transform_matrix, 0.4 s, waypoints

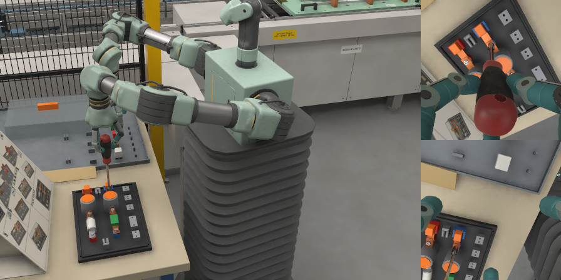R 397 -256 1079, 0 0 -100, -91 42 0, 103, tips 0 -60 146, 52 30 147, -51 30 147. L 477 -78 1094, 0 0 -100, -97 25 0, 25, tips 0 25 146, 17 -9 146, -15 -8 145. Base. Camera 777 1275 2027, -37 -75 -56, -90 43 3
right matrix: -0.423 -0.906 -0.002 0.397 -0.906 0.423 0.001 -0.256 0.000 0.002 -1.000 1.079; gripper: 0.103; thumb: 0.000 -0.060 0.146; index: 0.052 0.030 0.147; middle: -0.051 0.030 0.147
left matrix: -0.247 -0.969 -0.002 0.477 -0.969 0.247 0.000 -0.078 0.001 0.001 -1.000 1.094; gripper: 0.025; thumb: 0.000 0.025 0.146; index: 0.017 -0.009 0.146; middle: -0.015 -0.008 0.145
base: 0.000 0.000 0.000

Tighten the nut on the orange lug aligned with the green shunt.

right matrix: -0.423 -0.906 -0.002 0.397 -0.906 0.423 0.001 -0.256 0.000 0.002 -1.000 1.080; gripper: 0.104; middle: -0.052 0.030 0.147
left matrix: 0.460 -0.888 -0.004 0.478 -0.888 -0.460 0.000 -0.078 -0.002 0.003 -1.000 1.098; gripper: 0.010; thumb: 0.001 0.004 0.137; index: -0.002 0.010 0.132; middle: -0.004 0.000 0.139
